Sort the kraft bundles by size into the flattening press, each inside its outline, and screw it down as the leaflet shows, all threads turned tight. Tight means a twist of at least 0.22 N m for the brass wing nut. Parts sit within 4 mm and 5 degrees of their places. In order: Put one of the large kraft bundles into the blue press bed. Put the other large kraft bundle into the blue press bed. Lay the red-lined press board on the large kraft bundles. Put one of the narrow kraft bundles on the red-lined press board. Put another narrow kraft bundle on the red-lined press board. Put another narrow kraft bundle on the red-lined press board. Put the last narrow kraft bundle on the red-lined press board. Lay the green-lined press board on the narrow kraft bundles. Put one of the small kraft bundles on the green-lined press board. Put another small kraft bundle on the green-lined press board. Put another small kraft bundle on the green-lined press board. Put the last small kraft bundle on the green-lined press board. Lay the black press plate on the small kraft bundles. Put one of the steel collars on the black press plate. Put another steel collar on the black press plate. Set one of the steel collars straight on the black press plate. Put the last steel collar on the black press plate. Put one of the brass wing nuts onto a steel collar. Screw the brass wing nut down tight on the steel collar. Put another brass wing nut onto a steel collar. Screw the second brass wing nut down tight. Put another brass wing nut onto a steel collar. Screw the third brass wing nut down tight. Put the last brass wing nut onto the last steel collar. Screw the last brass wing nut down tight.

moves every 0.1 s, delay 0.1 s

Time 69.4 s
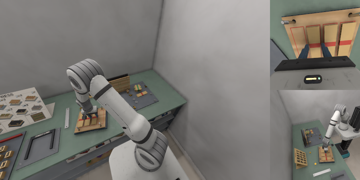C546 R412684350500600500402500482044e459552320

R524471517500514500500
R536476525500517500514
R544485531500518500500
R547493533500517500500
R547498533500516499500
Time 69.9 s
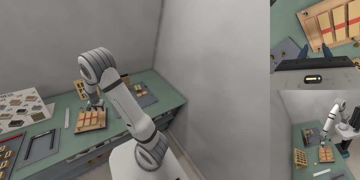C546 R428673361500600500400500508054e471542321

R548501533500515499500
R548503533500515500500
R548505533500514500500
R547506533500514500500
R547506533501514499500
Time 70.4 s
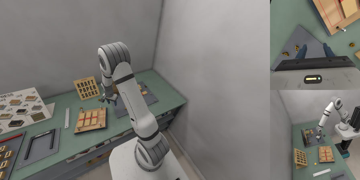C546 R452674377500600499406500534058e484541331

R547505533501514499500
R547505533500514499500
R547505533500514500500
R548506533500514500500
R548505533501514500500
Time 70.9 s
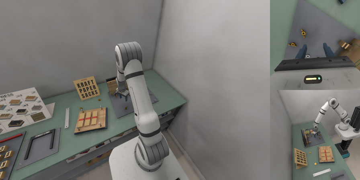C546 R479677396500600500419500558058e498544343

R548506533500514499500
R547505533500514499500
R547506533500514499500
R547505533501514500500
R547505533501514500500
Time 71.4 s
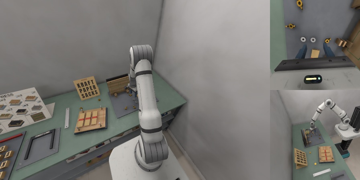C546 R500680411500600499433501575058e509549351

R546506533501514500500
R543507530500513499500
R533510523500511499500
R521511514500508499500
R509508506
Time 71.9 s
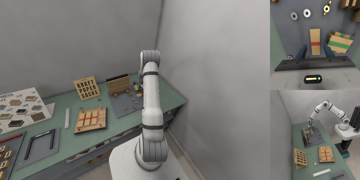C546 R521684425500600499451501587058e521558360

R503503502501502500500
hold
R500500499500500500500
hold
hold
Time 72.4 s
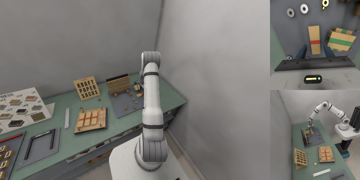C546 R522685426500600500454500589058e522560361

R499507500
R499515500
R499521500
R500519500
R500515499
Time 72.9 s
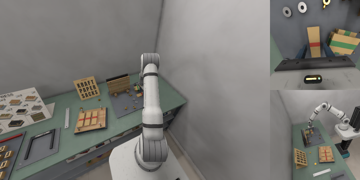C546 R522692426500600499454501589058e522563363

R500510500
R500506500
hold
hold
R500500500500500500475
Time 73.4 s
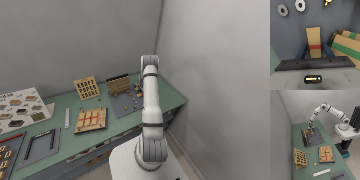C546 R522695426500600500454500589058e522566365

R500500500
hold
hold
hold
hold
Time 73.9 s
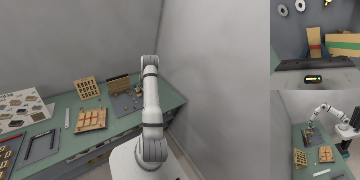C546 R522695426500600500454500589039e522566365

hold
R500500500500500500493
R500500500500500500504
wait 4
R500492500
R499484499500499500500
R491479493500495500500
R481480485500490500500
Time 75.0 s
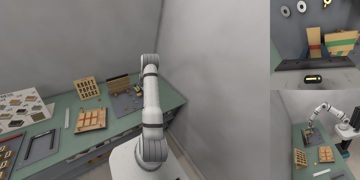C546 R521691426500600500453500588039e522564364

R469481476500486500500
R461482470500484500500
R457485466500484500500
R456487466500484500500
R455489465499484500500
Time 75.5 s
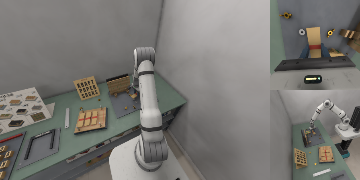C546 R504683413501600500432500574039e513553355

R455489466499484501500
R455490465499484501500
R456490465500484500500
R455490465500484500500
R455490465500484500500
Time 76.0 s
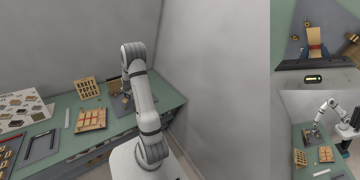C546 R481678395501600500414500552039e500545344

R456490466499485501500
R456490466499484501500
R455490465499484500500
R455490465500484500500
R455490466500485500500
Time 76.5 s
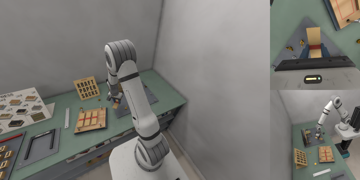C546 R458673378501600500403501526039e489539332

R456490466500485501500
R455491466499484501500
R455492466499484501500
R456496467499483500500
R460501470500483500500
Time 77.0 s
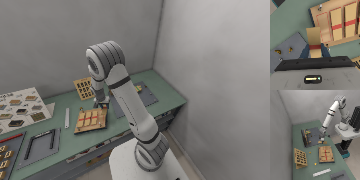C546 R436668360500600500400500499039e479537321

R472509478500486500500
R485513488500490501500
R494509496
hold
R500500500
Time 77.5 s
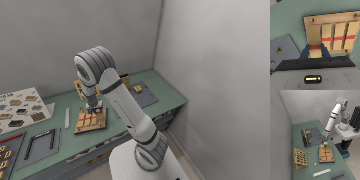C546 R425672352500600500402500480039e471540317

hold
hold
hold
R500513499
R500526498
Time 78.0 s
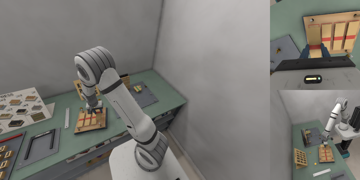C546 R425672352500600500402500481039e471540318

R500534499
R500531499500499500500
R501524499
R501516500500500500510
R500508500500500500505
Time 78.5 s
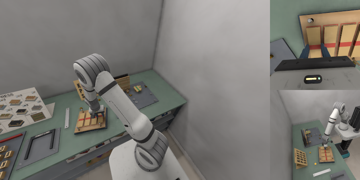C546 R425687352500600500402500480039e464548323

hold
hold
hold
hold
R500492500
R501484501500501500500
